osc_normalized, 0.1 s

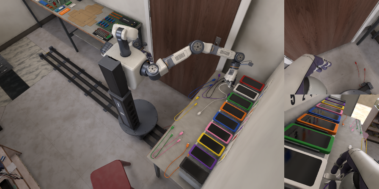R 392 -721 919, -8 -36 -93, -99 17 1, 6, tips 13 33 105, 18 63 109, 6 45 63, -10 43 56, -22 41 51. L 364 64 785, -50 -44 -74, -86 21 46, 96, tips 15 12 123, 21 -106 124, 4 -106 125, -13 -107 122, -28 -104 102. Base. Camera -589 -728 2104, 39 39 -84, 59 -80 -10

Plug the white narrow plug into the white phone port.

[-0.001, 0.014, -0.001, 0.000, -0.002, 0.014, 0.73, 0.002, 0.004, -0.007, -0.001, -0.004, -0.006, 0.000, 0.000, 0.000, 0.000, 0.000, 0.000, 0.000, 0.005, 0.014, 0.000, 0.000, 0.000, 0.000, 0.000, 0.000, -1.00, 0.000, 0.000, 0.000, 0.000, 0.000, 0.000, 0.000, 0.000, 0.000, 0.000, 0.000, 0.000, 0.000, 0.000, 0.000, 0.000, 0.000, 0.000]
